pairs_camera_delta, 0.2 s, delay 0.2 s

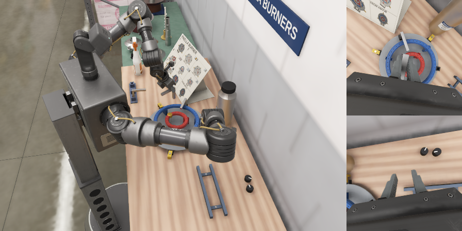R 263 165 1338, 49 51 70, 26 68 -68, 36. L -7 -149 1531, 36 43 83, 61 56 -56, 13. Base. Camera 2138, -1 -70 -71

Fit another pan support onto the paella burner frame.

R: position x=+0 y=+0 z=+0 | L: position x=+36 y=+36 z=-36 rotation rx=+0.0 ry=+13.3 rz=+14.0 grip=-13 | base forward=+0 left=+0 turn_left=+0.0
